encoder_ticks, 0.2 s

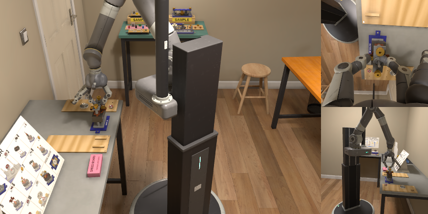R joints -29 26 15 130 -22 30 -5, 354 275 983, 0 0 -100, 59 81 0, 24, tips 0 -22 176, 30 124 157, 0 25 179, -30 125 157. Torso joints 879. Base. Camera -1011 834 1863, 69 -49 -54, -58 -82 -1
1715,2341,2221,3526,1792,2386,1993,24,0,-22,176,30,124,157,0,25,179,-30,125,157,879,0,0,2048

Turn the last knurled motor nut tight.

1696,2366,2219,3478,1783,2416,1997,15,0,-22,175,30,124,157,0,16,177,-30,124,157,879,0,0,2048
